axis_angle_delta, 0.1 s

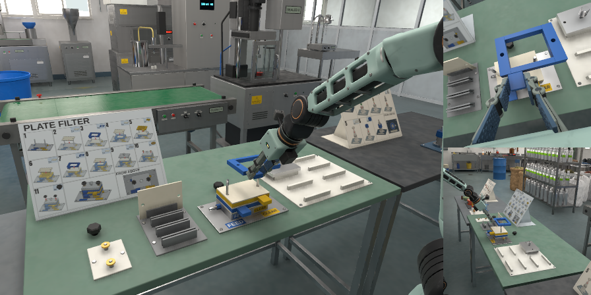R 557 -44 161, 59 -2 -81, -9 -99 -4, 31. Base. Camera -54 510 577, 76 -52 -39, -56 -83 2

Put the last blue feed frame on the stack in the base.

position: -0.8 3.4 -0.3; rotation: 0.90 0.20 0.38 0.3; gripper: 0.0
base: 0.0 0.0 0.0
